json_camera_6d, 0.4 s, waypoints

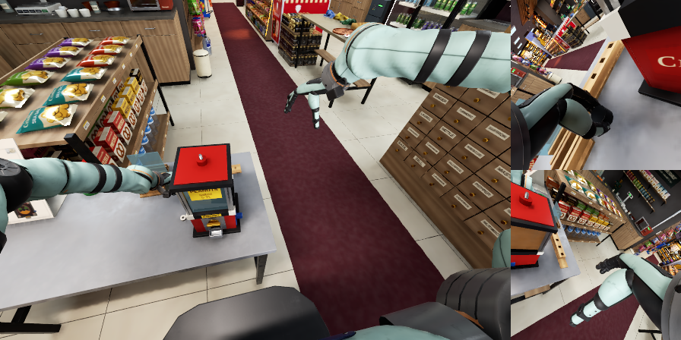R 124 -142 503, -2 65 76, -66 -57 48, 81, tips 13 -10 103, 18 89 104, 3 90 105. L -316 77 745, -2 66 75, -21 73 -65, 23, tips 13 -21 104, 18 -58 105, 4 -56 105. Base. Head -12 45. Camera 666, 1 -65 -76
{"right": {"position": [0.124, -0.142, 0.503], "rotation": [-0.748, 0.494, -0.443, -0.663, -0.572, 0.482], "gripper": 0.081, "thumb": [0.013, -0.010, 0.103], "index": [0.018, 0.089, 0.104], "middle": [0.003, 0.090, 0.105]}, "left": {"position": [-0.316, 0.077, 0.745], "rotation": [0.977, 0.170, -0.131, -0.214, 0.729, -0.650], "gripper": 0.023, "thumb": [0.013, -0.021, 0.104], "index": [0.018, -0.058, 0.105], "middle": [0.004, -0.056, 0.105]}, "base": [0.000, 0.000, 0.000], "head": [-0.208, 0.787]}

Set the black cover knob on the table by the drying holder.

{"right": {"position": [0.123, -0.142, 0.502], "rotation": [-0.748, 0.494, -0.443, -0.664, -0.572, 0.482], "gripper": 0.081, "thumb": [0.013, -0.010, 0.103], "index": [0.018, 0.089, 0.104], "middle": [0.003, 0.090, 0.105]}, "left": {"position": [-0.314, 0.081, 0.753], "rotation": [0.977, 0.171, -0.130, -0.214, 0.734, -0.645], "gripper": 0.008, "thumb": [0.014, -0.035, 0.100], "index": [0.017, -0.048, 0.102], "middle": [0.004, -0.052, 0.103]}, "base": [0.000, 0.000, 0.000], "head": [-0.206, 0.787]}
